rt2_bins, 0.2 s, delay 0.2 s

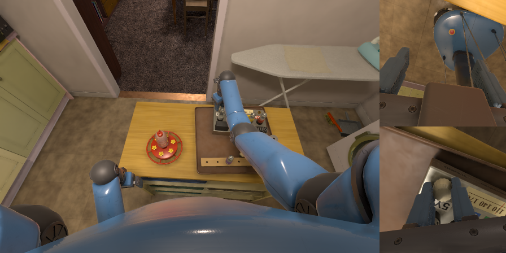R 652 -236 74, 0 0 -100, 42 -91 0, 27. L 248 241 117, 0 0 -100, 0 -100 0, 94. Base. Camera 97 -7 836, 50 -5 -86, -10 -100 0

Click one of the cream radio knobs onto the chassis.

0 128 128 128 128 128 128 153 128 128 128 128 128 128 0 128 128 128
